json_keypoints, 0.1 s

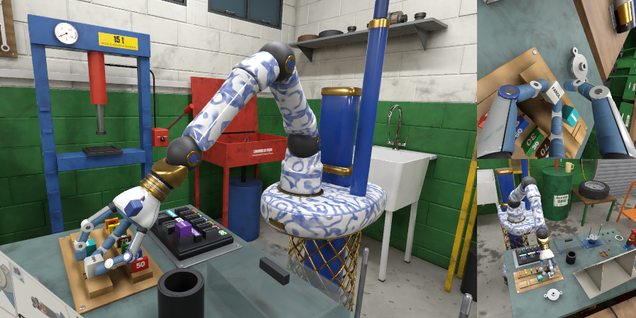R 735 23 46, 71 -8 -70, 25 -90 36, 31, tips 0 -25 147, 19 11 146, -20 12 147. Base. Camera 864 528 335, -67 -71 -21, -73 68 3
{"arm": {"points": [649.0, 32.5, 129.8, 728.3, 46.0, 37.3, 741.1, 0.4, 55.5], "thumb": [0.0, -25.1, 146.7], "index": [19.0, 11.2, 146.5], "middle": [-19.5, 12.0, 147.1]}, "base": [0.0, 0.0, 0.000]}

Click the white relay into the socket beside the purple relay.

{"arm": {"points": [649.1, 32.5, 129.0, 728.6, 45.1, 36.8, 740.9, 1.3, 54.3], "thumb": [0.0, -25.8, 146.4], "index": [15.0, 8.7, 146.5], "middle": [-20.4, 11.0, 146.9]}}
